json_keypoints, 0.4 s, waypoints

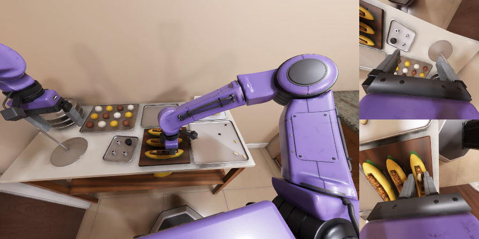R 401 -45 78, 0 1 -100, -99 16 0, 26. L 480 320 265, 0 0 -100, 0 100 0, 94. Base. Camera 127 -17 591, 65 -15 -74, -22 -98 0
{"right": {"points": [400.2, -45.1, 198.4, 423.5, -48.1, 78.5, 378.0, -40.9, 78.3]}, "left": {"points": [480.0, 320.1, 385.1, 479.9, 377.1, 265.1, 479.9, 263.1, 265.1]}, "base": [0.0, 0.0, 0.000]}

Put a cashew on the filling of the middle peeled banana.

{"right": {"points": [397.4, -64.9, 211.6, 419.5, -68.8, 91.5, 374.2, -60.3, 91.7]}, "left": {"points": [479.8, 320.0, 385.2, 479.8, 377.0, 265.2, 479.8, 263.0, 265.2]}, "base": [-0.1, 0.0, 0.000]}
